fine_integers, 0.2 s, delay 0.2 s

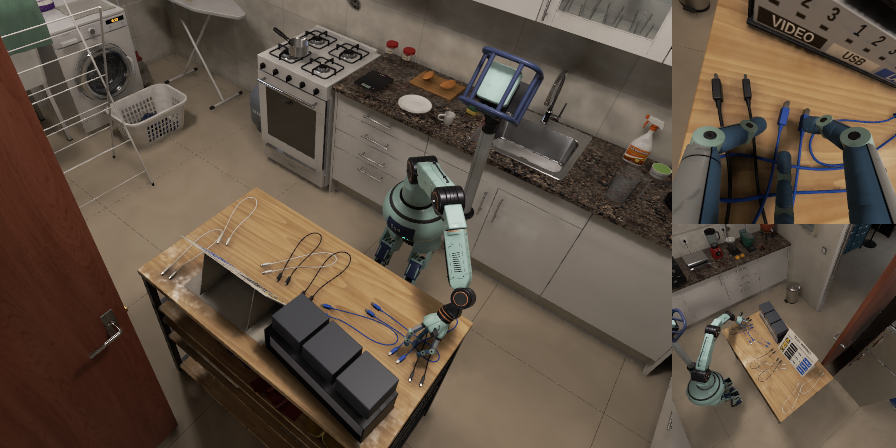R 596 389 64, 61 -25 -75, -36 -93 1, 46, tips 0 -31 147, 27 16 147, -26 15 147. Base. Camera 1502 632 1574, -57 -40 -72, -62 78 6
59570,38910,6355,27712,-5162,10364,4578,0,-3087,14660,2700,1571,14695,-2639,1545,14678,0,0,0

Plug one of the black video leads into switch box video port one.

59435,39179,4942,27789,-5881,9898,4588,0,-3133,14683,2728,1588,14704,-2653,1512,14702,-1,24,0
